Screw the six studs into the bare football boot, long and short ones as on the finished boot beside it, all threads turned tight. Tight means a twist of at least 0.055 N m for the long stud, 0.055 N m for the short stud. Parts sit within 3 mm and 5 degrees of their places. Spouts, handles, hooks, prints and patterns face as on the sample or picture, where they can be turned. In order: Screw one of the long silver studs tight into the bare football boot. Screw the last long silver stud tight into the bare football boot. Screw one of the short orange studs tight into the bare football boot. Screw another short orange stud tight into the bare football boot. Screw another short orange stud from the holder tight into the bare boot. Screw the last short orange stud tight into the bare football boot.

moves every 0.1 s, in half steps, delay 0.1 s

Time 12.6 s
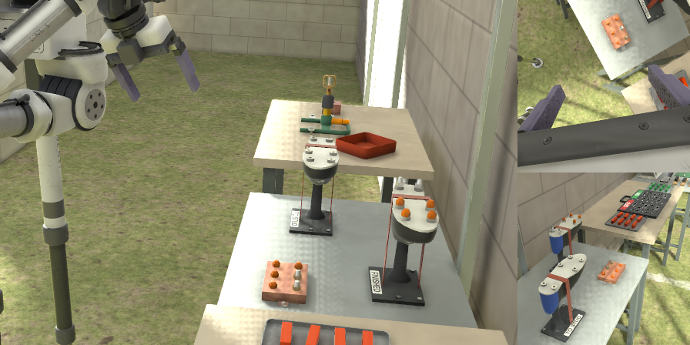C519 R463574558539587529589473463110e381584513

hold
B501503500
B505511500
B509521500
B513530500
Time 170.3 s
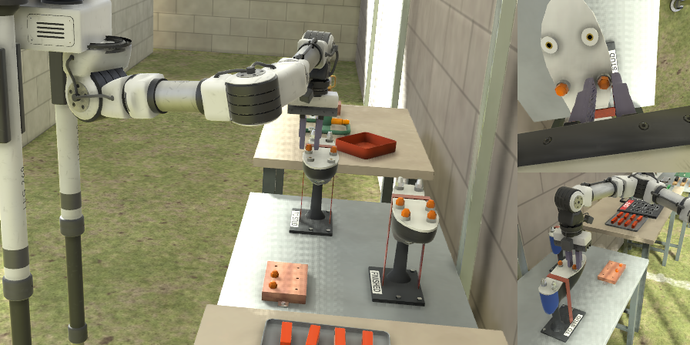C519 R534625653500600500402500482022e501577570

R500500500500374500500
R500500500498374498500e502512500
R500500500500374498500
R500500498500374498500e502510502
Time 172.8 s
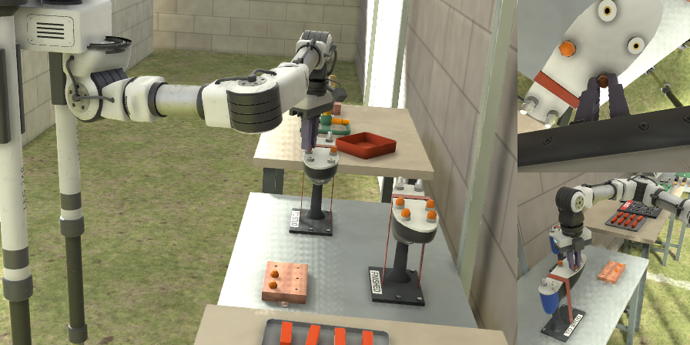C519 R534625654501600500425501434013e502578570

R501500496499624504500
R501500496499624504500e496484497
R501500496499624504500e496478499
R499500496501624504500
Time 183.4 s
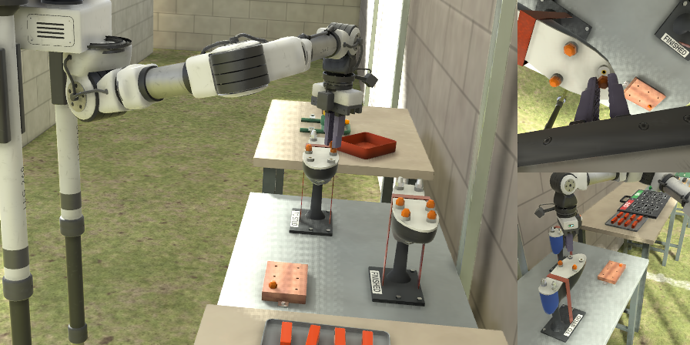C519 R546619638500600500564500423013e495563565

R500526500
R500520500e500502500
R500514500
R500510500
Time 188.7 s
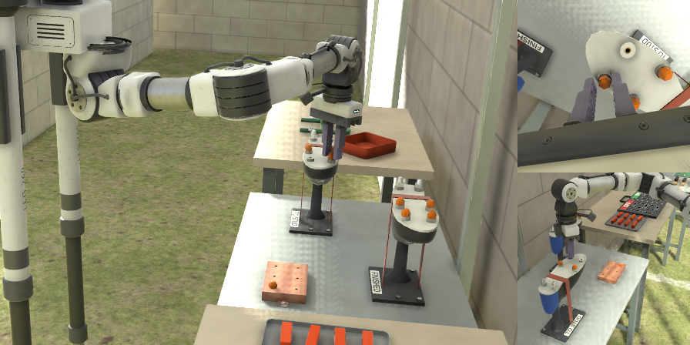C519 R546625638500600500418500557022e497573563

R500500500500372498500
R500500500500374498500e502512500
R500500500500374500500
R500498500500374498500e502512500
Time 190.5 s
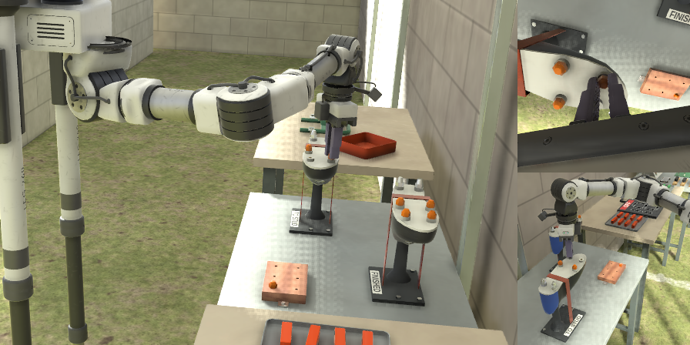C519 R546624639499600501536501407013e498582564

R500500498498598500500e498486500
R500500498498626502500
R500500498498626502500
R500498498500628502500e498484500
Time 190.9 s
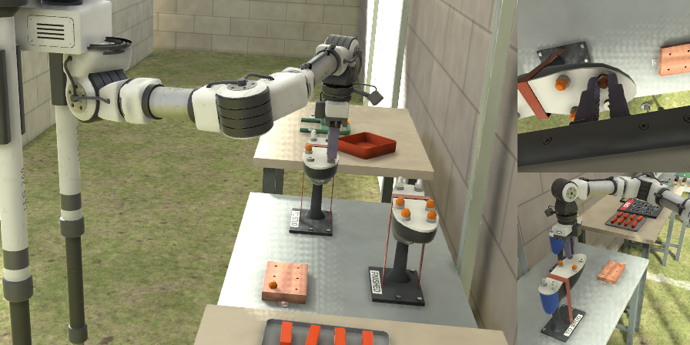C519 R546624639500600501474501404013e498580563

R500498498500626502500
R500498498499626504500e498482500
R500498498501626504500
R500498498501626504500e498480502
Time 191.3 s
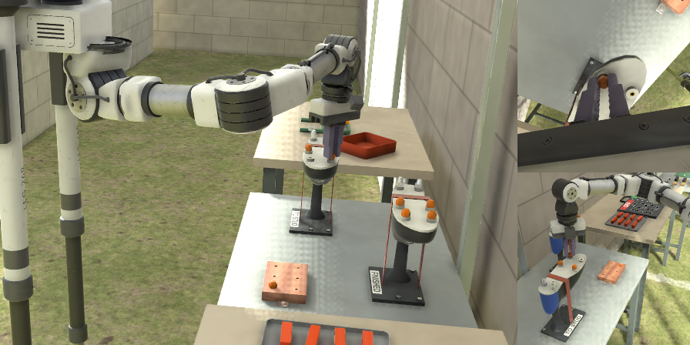C519 R546624638501600500414501448013e497578563

R500498498501626504500
R500498498502628502500e496482499
R500498498502628502500
R500498498501626504500e498482502
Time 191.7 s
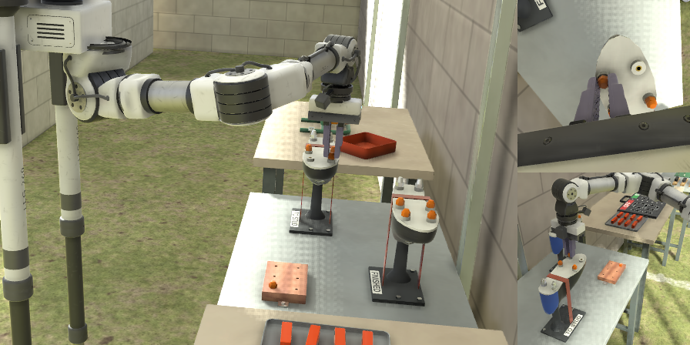C519 R546624638501600500405501532013e497574563

R500498498502626502500
R500498498502626502500e496476501
R500498498504626503500
R500498498504626503500e494476501
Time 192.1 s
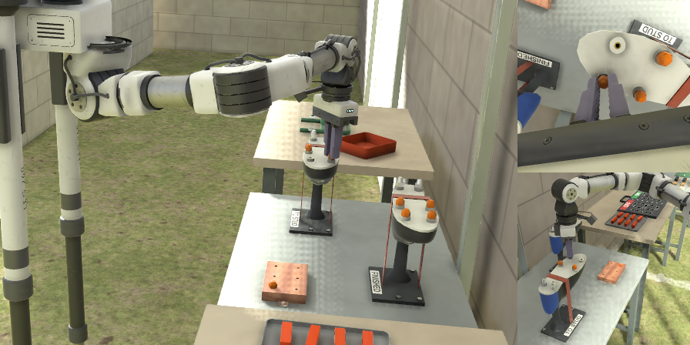C519 R546625638501600499474501596013e496569564

R500498498504626503500
R500498498502628502500e492472501
R500498498502628500500
R500498498502626500500e493474503
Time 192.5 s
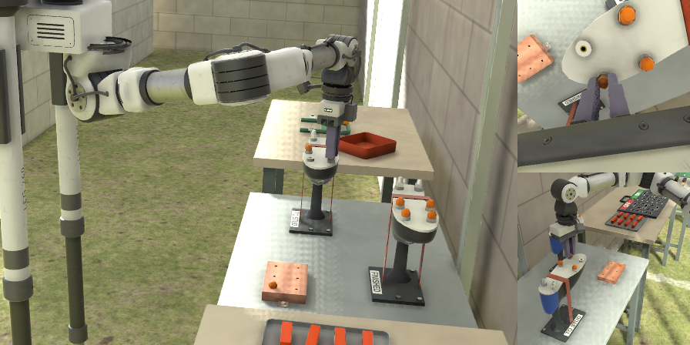C519 R546625638500600499557501582013e495564565

R500498498502626500500
R500498498502626500500e491470504
R500498498502618500510
R500498498502578500509
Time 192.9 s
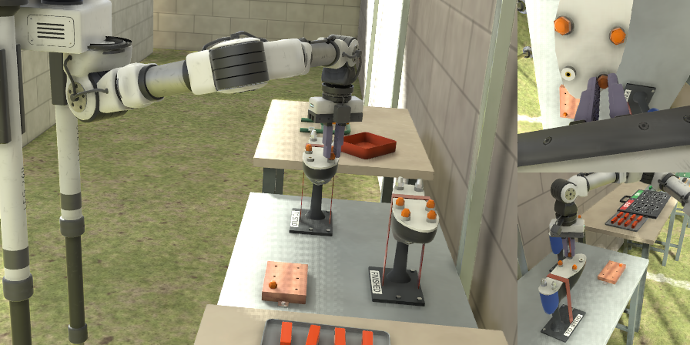C519 R546625638500600499598500520013e494560566

R500498498502534500500
hold
hold
R500500502
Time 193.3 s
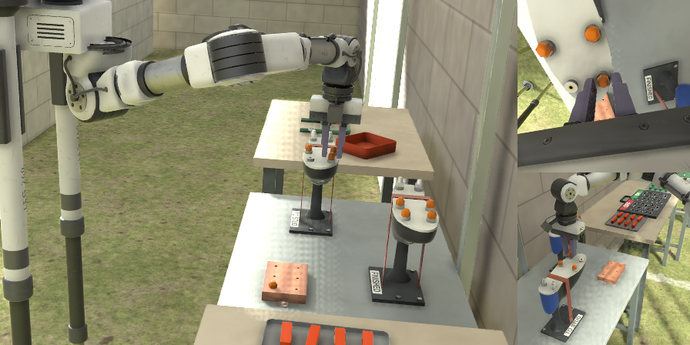C519 R546624638500600499599500485022e493558566

hold
hold
hold
R500500500500452500500e502508498
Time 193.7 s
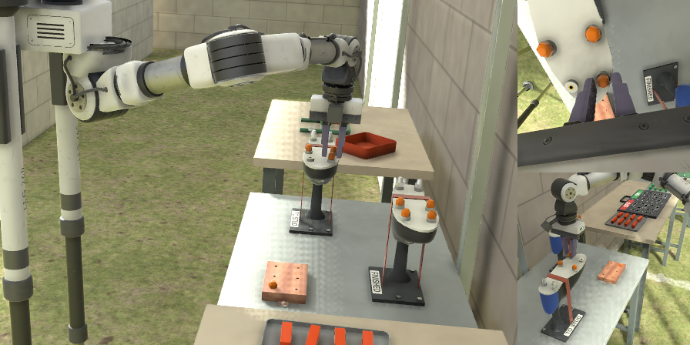C519 R546624638500600500599500486022e493558566

R500500500500402500500
R500500500500374498500e507528493
R500500500500374498500
R500500498500374498500e505524495
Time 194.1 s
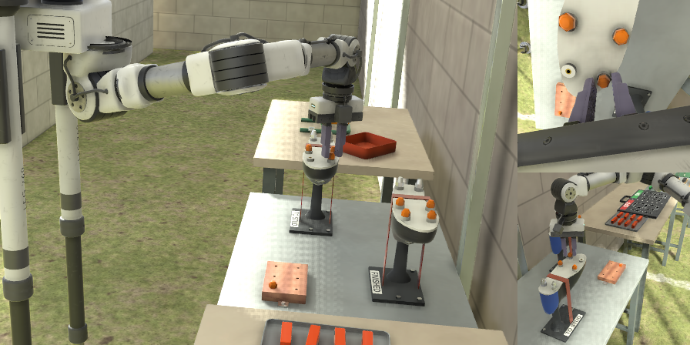C519 R546624638500600500588500547022e494562565

R500502500500374500500
R502500500498374498500e505524497
R500500502500374498500e505524497
R500500500500374498500e504518499
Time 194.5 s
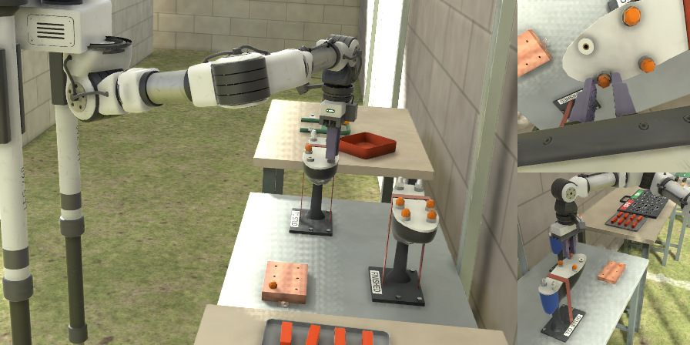C519 R546624638501600500521500598022e495567564

R500502500500374500500
R500500500498372500500e504522499
R500500500498372498500e504518501
R500500500500374498500
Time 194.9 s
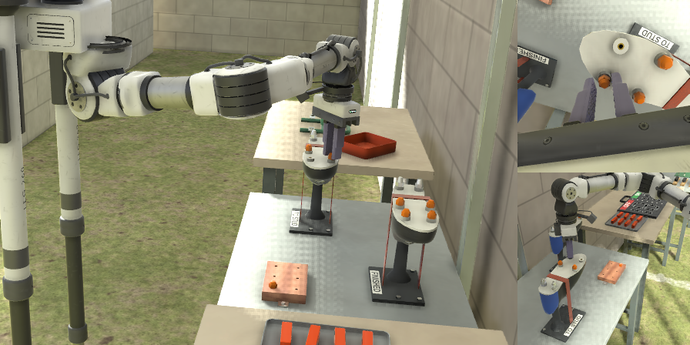C519 R546624638500600500438500579022e496572563

R500500500500374500500e502516498
R500502500500374500500
R500500500498374498500e502510500
R500500500500374498500
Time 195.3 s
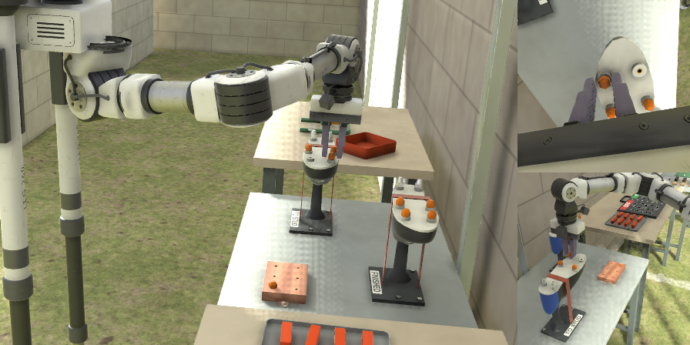C519 R546625638500600500400500493022e497576563

R500500500500372498500e502512500
R500500500500372500500
R500500500500374498500e502512500
R500500500500374498500
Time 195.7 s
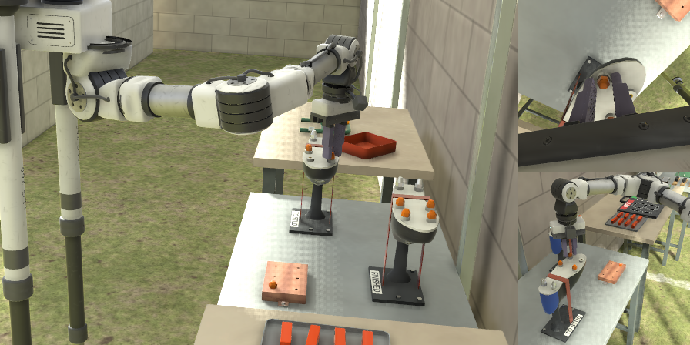C519 R546624638500600500442500419022e498579564

R500500498500374498500e500506500
R500502500500374498500
R500502498500382498478e502506502
R500500500500420500500
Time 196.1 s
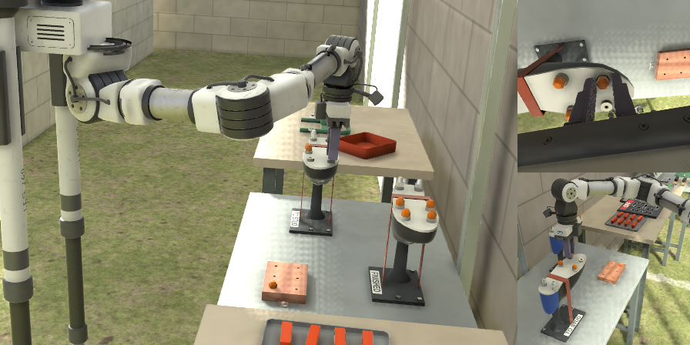C519 R546625638500600501523501403022e498582564

hold
R500500500500494500500
R500500500
hold
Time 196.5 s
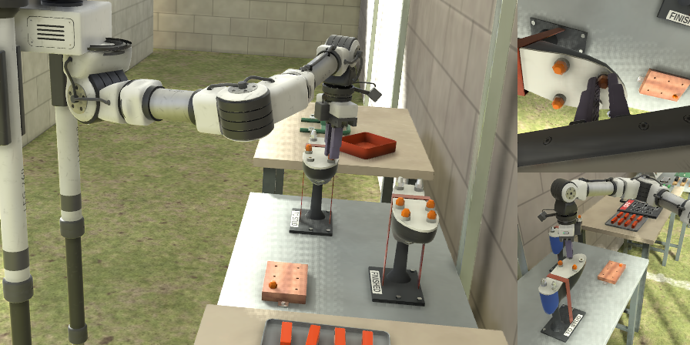C519 R546625639499600501538501407013e498582564

hold
hold
R500500498498550500500
R500500498498598500500e498492498
R500500498498626500500
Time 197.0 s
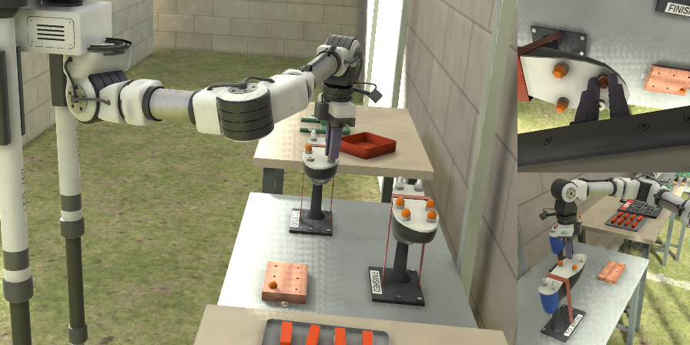C519 R546625639500600501508501400013e498581564

R500500498498626502500e498482500
R500500498500628502500
R500500498500626502500e498484500
R500500498499626504500
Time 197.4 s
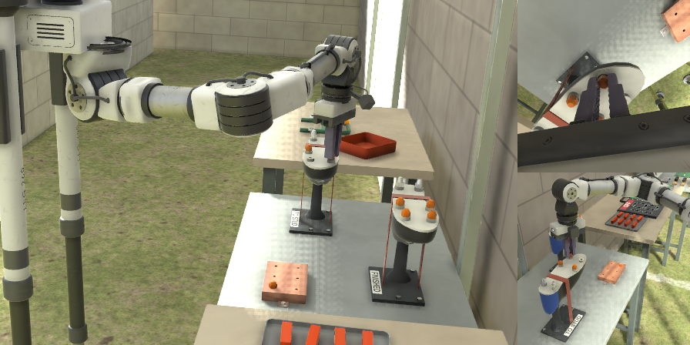C519 R546625639501600501429501430013e497579563

R500500498499626504500e498484500
R500500498501628504500
R500500498501628504500e498480502
R500500498501628504500
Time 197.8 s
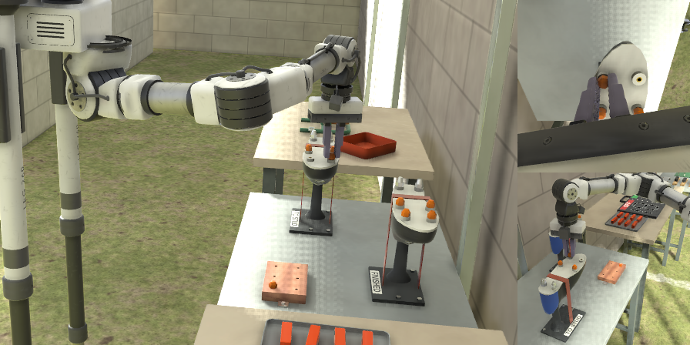C519 R546625638501600500400501510013e497576563

R500500498501626504500e497476504
R500500498501626504500
R500500498501626504500
R500500498501628504500e498482502
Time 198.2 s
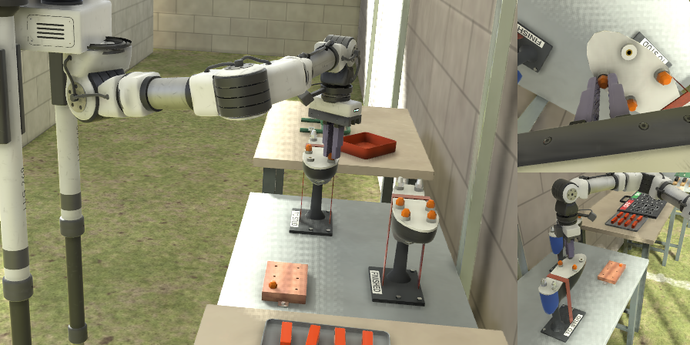C519 R546625638502600499435502576013e496572563

R500500498504628503500
R500500498504628503500e496480501
R500500498504626503500
R500500498504626503500e494476501
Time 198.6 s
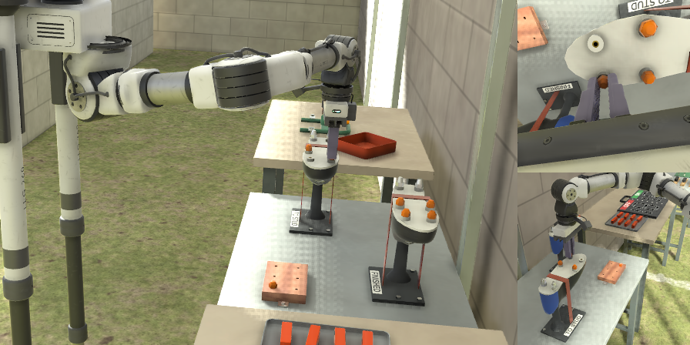C519 R546625638501600499516501599013e496569564

R500500498504626503500
R500500498502628500500e493474503
R500500498502628500500e491472502
R500498498502628500500
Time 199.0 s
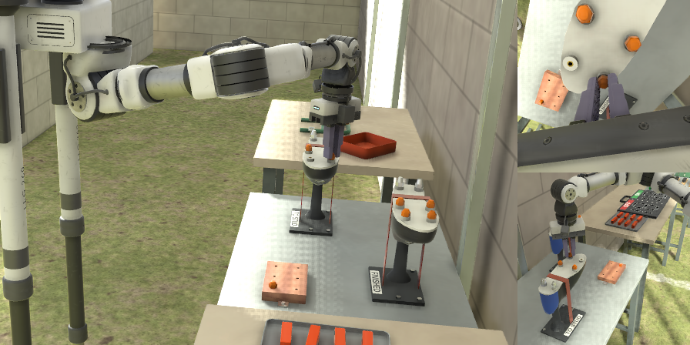C519 R546625638500600499591500541013e495562565

R500498498502618500510e491472502
R500498498502578500509
R500498500502534500500
hold
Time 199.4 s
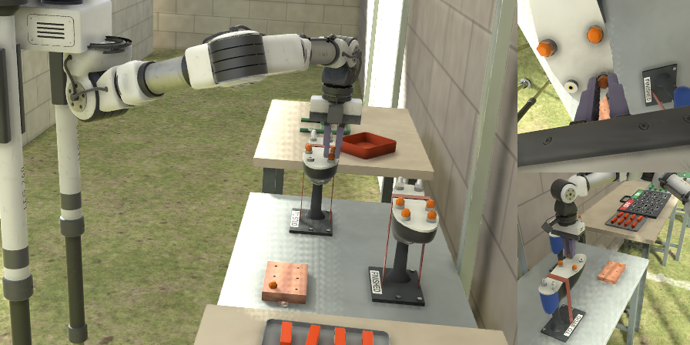C519 R546625638500600499599500486014e494559566

R500500500
hold
hold
hold
R500500500500450500500
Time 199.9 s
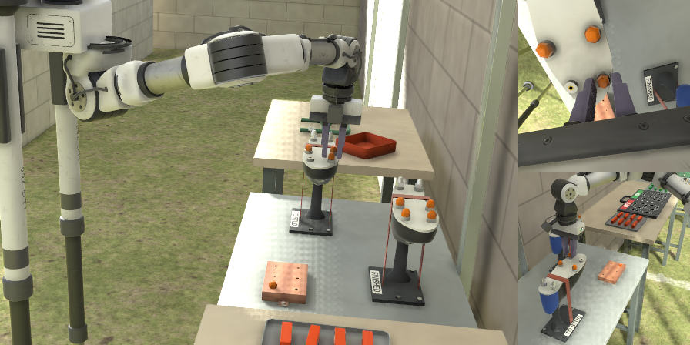C519 R546625638500600500599500485022e494559566

R500500500500402498500e505522495
R500500500500376498500
R500500500500374498500e505524495
R500500500500374500500
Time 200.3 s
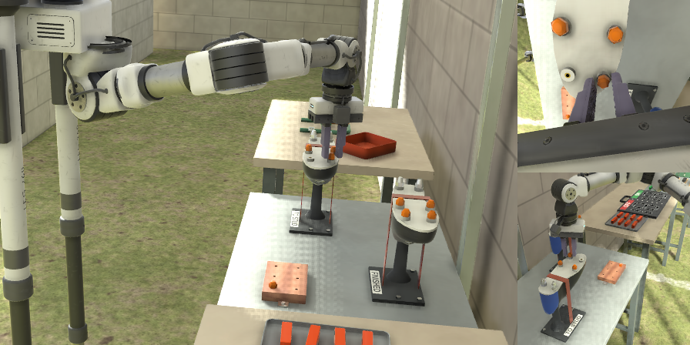C519 R546625638500600500593500537022e494562565

R500500500500374500500e505522497
R500500500500374500500
R500500500500372498500e504520499
R500500500500372498500
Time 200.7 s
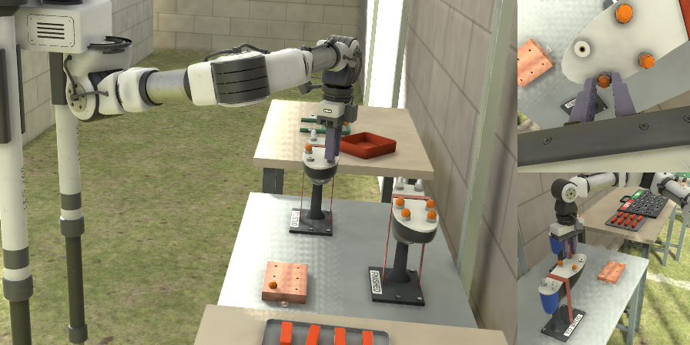C519 R546625638500600500521500598022e496569564

R500500500498374498500e504520499
R500500500498374498500e504520499
R500502500500374498500
R500502500500374500500e502518498
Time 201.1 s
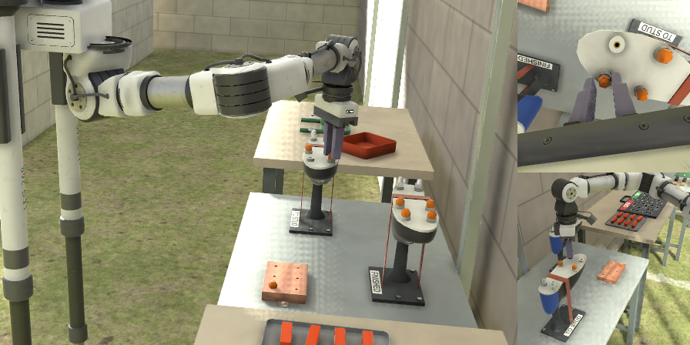C519 R546625638501600500438500579022e496573563

R502500500500374500500
R500500500498372498500e504512503
R500500500500372498500
R500500500500374498500e502512500
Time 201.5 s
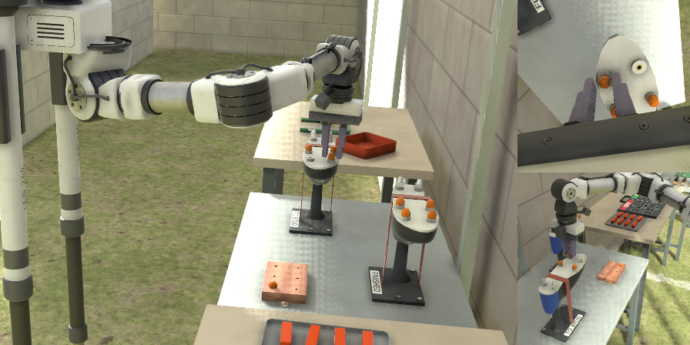C519 R546625638500600500401500514022e497576563

R500500500500374500500
R500500498498374498500e502510500
R500502500500374498500
R500500500500374498500e502510500
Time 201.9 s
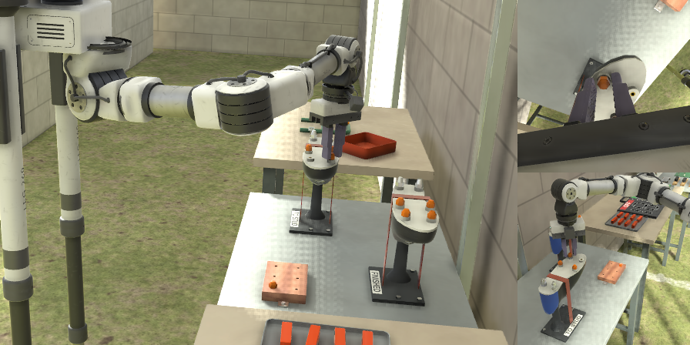C519 R546625638500600500426500433022e498579564

R500502500500372500500e502506502
R500500500500372498500
R500502500500382498478e500508500
R500498500500422498500
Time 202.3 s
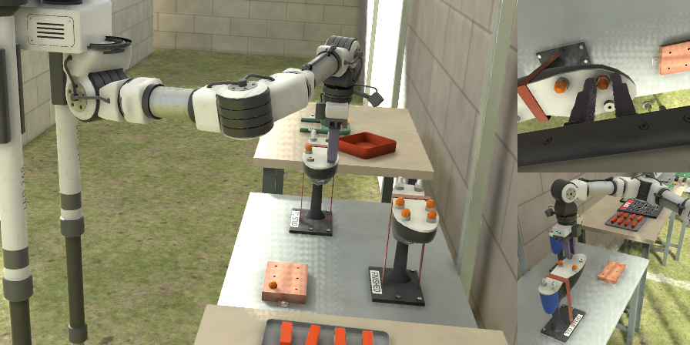C519 R546625638500600501514501401022e498582564

hold
R500500500500494500500
hold
hold
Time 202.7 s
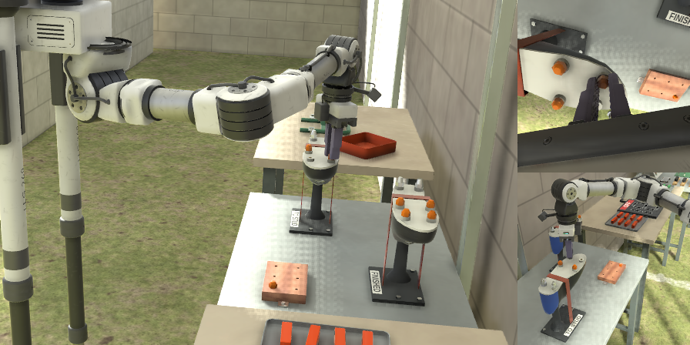C519 R546625639500600501538501407013e498582564

hold
hold
R500502498498550502500
R500502498498598502500
R500502498500626502500e496486497
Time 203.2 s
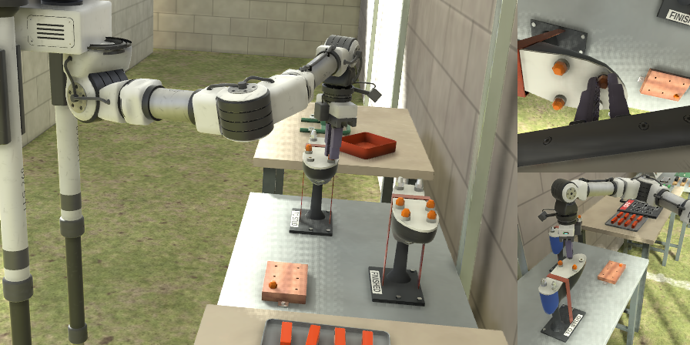C519 R546625639500600501518501402013e498582564

R500502498500626502500
R500502498499628504500
R500502498499628504500e500486502
R500502498501628504500
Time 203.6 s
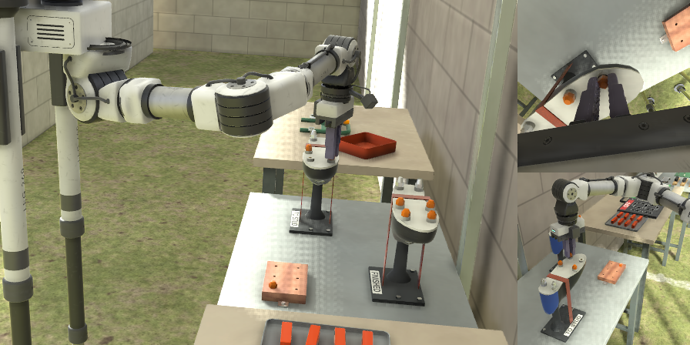C519 R546625638501600500437501422013e497579563

R500502498501628504500
R500500498501628504500e498486500
R500500498502628502500
R500500498502628502500e496480499
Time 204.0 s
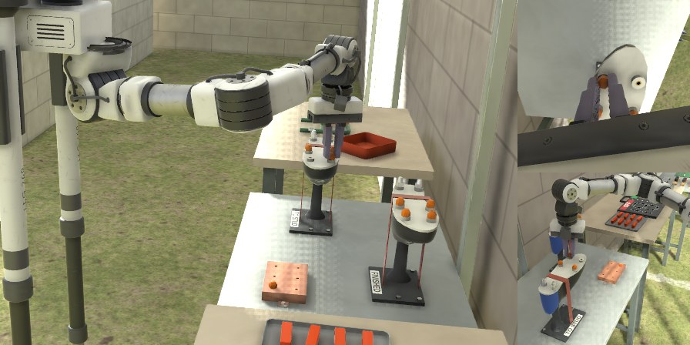C519 R546625638501600500400501498013e497576563

R500500498502628502500
R500500498502628502500e496482499
R500500498502628502500
R500500498504628503500e496482499
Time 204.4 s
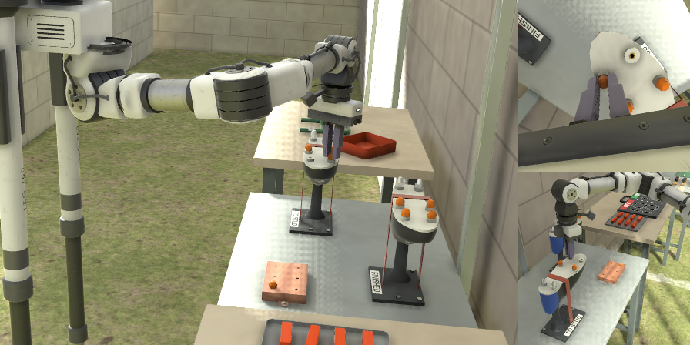C519 R546625638501600499427501568013e497573564

R500500498504628503500
R500500498504628503500e494478499
R500500498504628503500
R500500498504628503500e494476501
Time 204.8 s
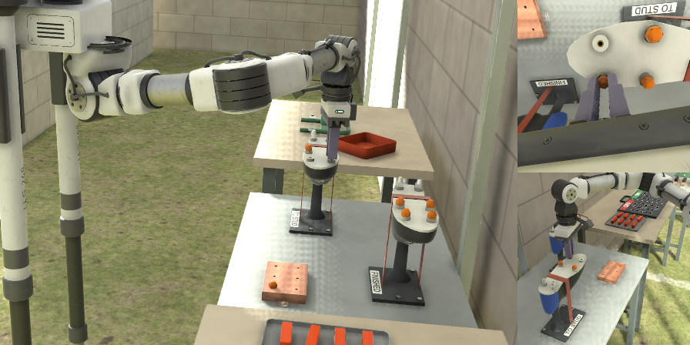C519 R546625638501600499516501599013e496568564

R500500498504628503500
R500500498502628500500e493474503
R500500498502628500500
R500500498502628500500e491472502
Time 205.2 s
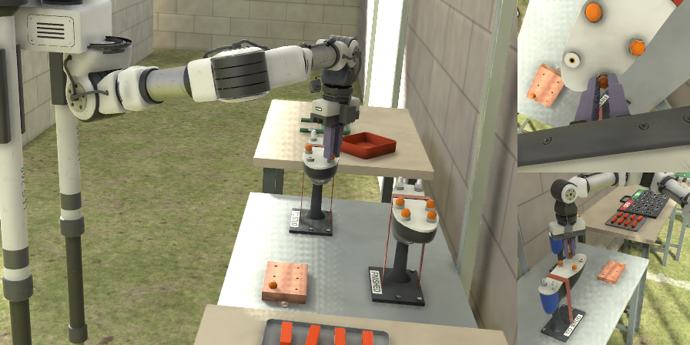C519 R546625638500600499586500552013e495563565

R500500498502620500510
R500500498502580500509
hold
hold
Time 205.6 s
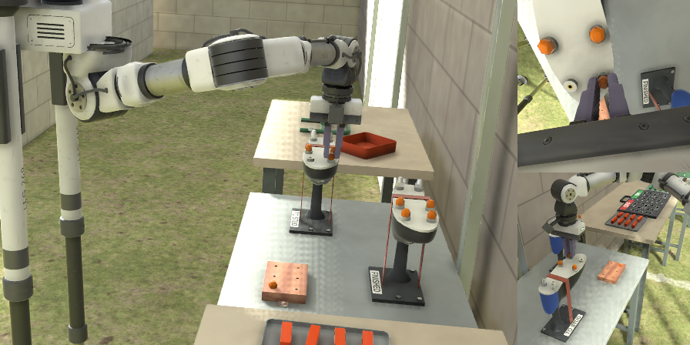C519 R546625638500600499599500487014e494560565

hold
hold
hold
hold
R500500500500452500500e504508501
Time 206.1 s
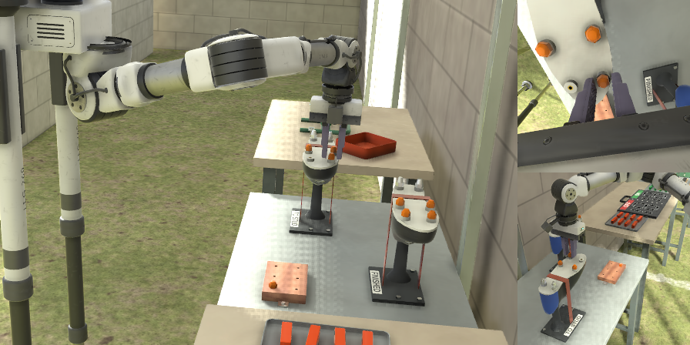C519 R546625638500600500599500486022e494560565

R500500500500404500500
R500500500500376500500e507526495
R500500500500374498500
R500500500500374498500e505522497
